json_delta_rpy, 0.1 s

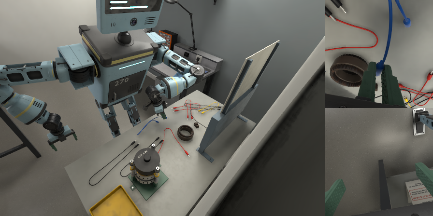R 30 -447 715, -1 2 -100, 0 100 2, 110. L 348 101 864, 28 31 -91, -76 65 -1, 10. Base. Camera 809 -444 1563, -50 56 -66, 69 72 9

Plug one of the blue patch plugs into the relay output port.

{"left": {"position": {"x": 3.8, "y": 25.9, "z": 3.7}, "rotation": {"roll": -1.6, "pitch": 1.6, "yaw": -3.3}, "grip": 0.00}}
